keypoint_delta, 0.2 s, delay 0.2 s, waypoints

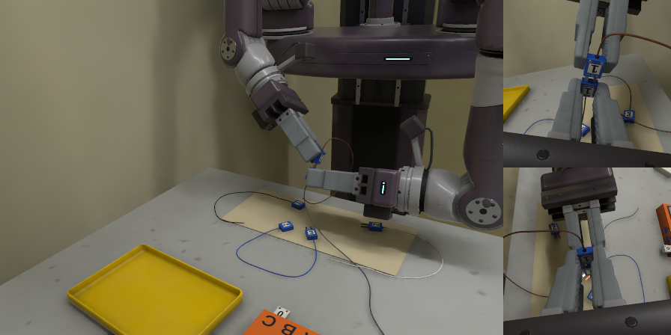R 82 231 564, 46 65 -61, -46 -41 -79, 15. L 87 267 543, -88 5 48, 46 41 79, 15. Camera 356, -2 41 91, 100 6 0

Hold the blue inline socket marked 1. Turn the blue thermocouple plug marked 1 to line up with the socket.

R495508498494494489508506513 L500499499494496489508508513
